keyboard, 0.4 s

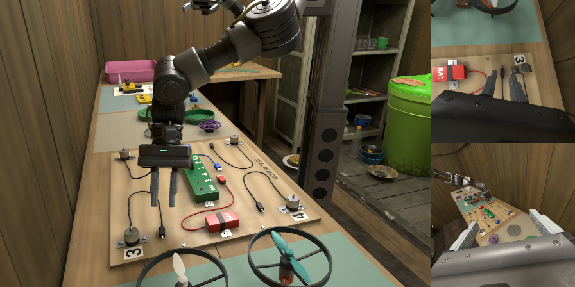R -75 9 1395, -31 25 -92, -95 -7 30, 110. L -114 379 534, -2 81 -59, -100 -2 2, 27. Base. Camera 449, 0 41 91, 100 0 0

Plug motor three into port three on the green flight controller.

L> a4 f19 s7 i1 q6 l1
